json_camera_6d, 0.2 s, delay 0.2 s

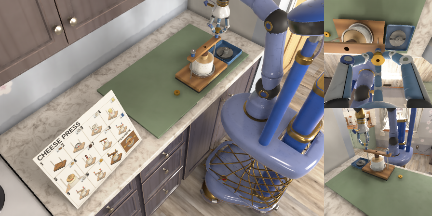R 289 -407 1556, 0 62 78, 94 -27 21, 25, tips 0 -21 146, 18 10 146, -17 10 146. Base. Camera 1231, -1 -62 -78
{"arm": {"position": [0.289, -0.407, 1.556], "rotation": [-0.342, -0.735, 0.586, 0.940, -0.268, 0.212], "gripper": 0.025, "thumb": [0.000, -0.021, 0.146], "index": [0.018, 0.010, 0.146], "middle": [-0.017, 0.010, 0.146]}, "base": [0.000, 0.000, 0.000]}

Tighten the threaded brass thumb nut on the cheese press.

{"arm": {"position": [0.288, -0.407, 1.556], "rotation": [0.371, -0.725, 0.580, 0.929, 0.291, -0.231], "gripper": 0.026, "thumb": [0.000, -0.022, 0.146], "index": [0.020, 0.010, 0.146], "middle": [-0.018, 0.010, 0.146]}, "base": [0.000, 0.000, 0.000]}
